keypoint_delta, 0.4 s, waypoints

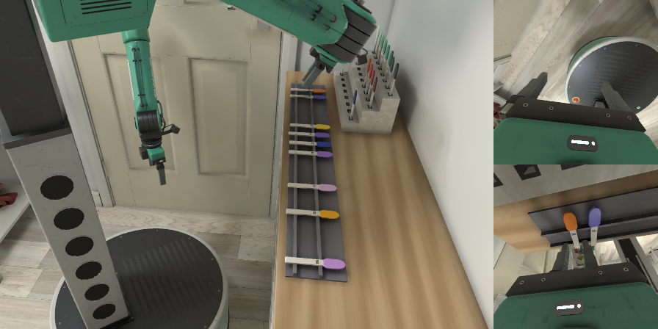R 184 527 1068, -47 88 6, -11 1 -99, 27. L -308 887 1077, 0 100 0, 47 0 -88, 110. Camera 1412, 1 62 78, 100 -1 0

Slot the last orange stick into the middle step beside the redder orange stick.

R500524500501501495502501504 L500500500500500500500500500
